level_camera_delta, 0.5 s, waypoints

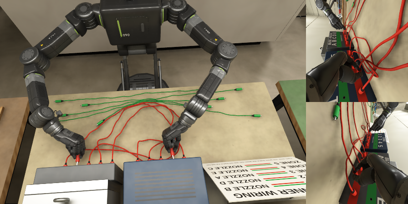R -345 833 183, 3 71 -70, 100 0 4, 2, tips 15 36 124, 16 60 125, 7 45 62, -10 43 56, -22 42 51. L 66 830 208, 5 70 -71, 100 0 7, 2, tips 18 -35 125, 16 -59 126, 7 -45 63, -10 -43 56, -22 -42 51. Base. Camera 887, -2 88 47, 100 2 0

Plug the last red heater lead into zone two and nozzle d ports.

R500500498499498500498t502515495i503483494m500500500r499500500l500501499 L500501498500501500498t501482494i503518494m500499500r500499499l500500500 B500500500
